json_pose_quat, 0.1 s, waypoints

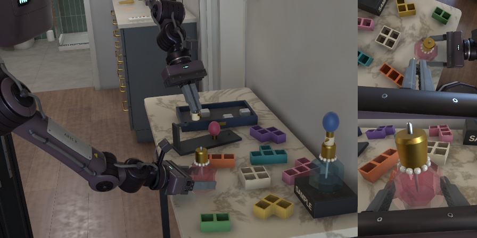R 550 -3 34, 70 63 -34, 66 -75 0, 76. L 522 77 204, 39 -46 -80, -76 -64 0, 4. Base. Camera 756 -1039 657, -23 89 -39, 97 22 -5
{"right": {"position": [0.550, -0.003, 0.034], "rotation": [0.204, -0.765, -0.291, -0.537], "gripper": 0.076}, "left": {"position": [0.522, 0.077, 0.204], "rotation": [0.133, 0.860, -0.400, 0.286], "gripper": 0.004}, "base": [0.000, 0.000, 0.000]}

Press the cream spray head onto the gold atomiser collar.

{"right": {"position": [0.550, -0.002, 0.033], "rotation": [0.205, -0.764, -0.291, -0.538], "gripper": 0.065}, "left": {"position": [0.546, 0.008, 0.191], "rotation": [0.108, 0.891, -0.326, 0.297], "gripper": 0.000}, "base": [0.000, -0.001, 0.000]}
